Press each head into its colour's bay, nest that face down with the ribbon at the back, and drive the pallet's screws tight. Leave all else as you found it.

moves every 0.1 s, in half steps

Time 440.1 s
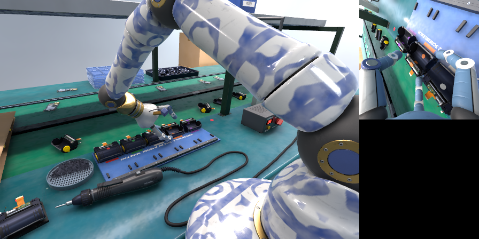C526 R489588409561565545447576462078t500453647i541523647m459523647e497488348

Rt500504499i495498499m505497499
Rt500501500i499500500m501500500
Rt500501500i499500500m501500500
Rt500506499i494497499m506497499
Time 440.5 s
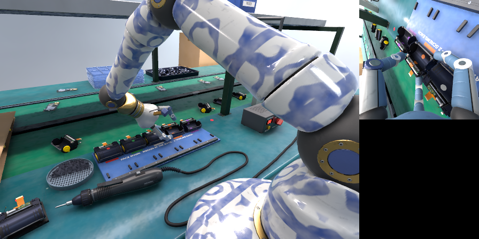C526 R489588409561565545447576462068t500459647i537521647m463521647e497489348

Rt500508498i491495498m509495498
Rt500506499
Ri492497499
Rm508498499
hold
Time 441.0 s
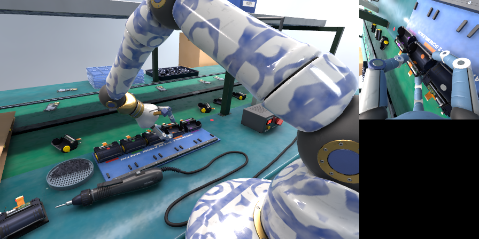C526 R489588409561565545447576462060t500466645i536518646m464518646e497489348

hold
R502492502493502511500
R506484504485502519500
R510478505480504525500
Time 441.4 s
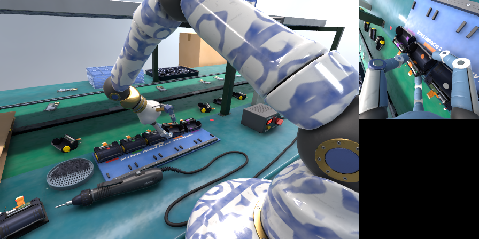C526 R490587409556573539440568458060t500467646i536518646m464518646e501485349

R508478503478504528500
R508478505478502530500
R508480505478502530500
R510482505478502530500
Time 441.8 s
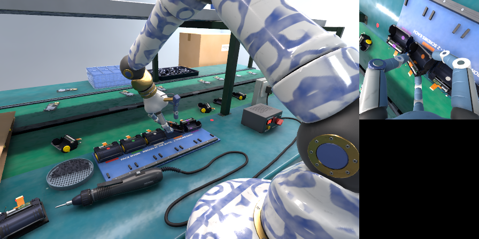C526 R491583410539588525427547450060t500467646i536518646m464518646e514477353

R510484505478502530500
R510484505478500530500
R510484503478500532500
R512486503478500530500
